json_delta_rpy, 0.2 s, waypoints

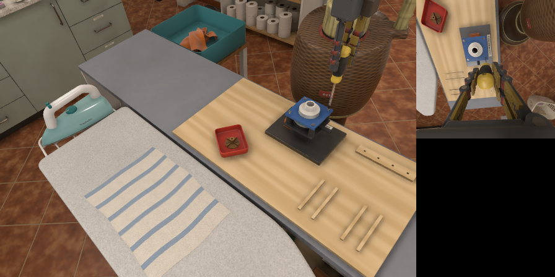R 505 22 290, -1 1 -100, -91 42 1, 31. Camera 1192 33 747, -56 -35 -75, -41 90 -12

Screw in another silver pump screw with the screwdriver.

{"arm": {"position": {"x": -2.2, "y": -0.2, "z": -2.5}, "rotation": {"roll": -0.6, "pitch": -0.2, "yaw": -30.0}, "grip": 0.16}}
